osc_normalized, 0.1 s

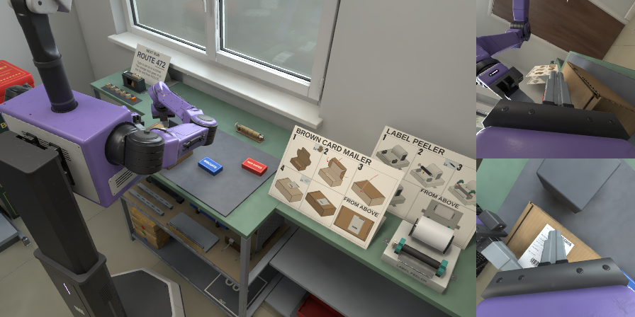R 551 100 927, 27 21 -94, 61 -79 0, 0. L 456 147 919, -33 -94 5, -26 4 -97, 0. Base. Camera -446 -797 1830, 68 36 -65, 48 -88 1

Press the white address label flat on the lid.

[-0.004, 0.001, -0.035, 0.000, 0.000, 0.000, 1.00, 0.000, 0.000, 0.000, 0.000, 0.000, 0.000, 1.00, 0.000, 0.000, 0.000]
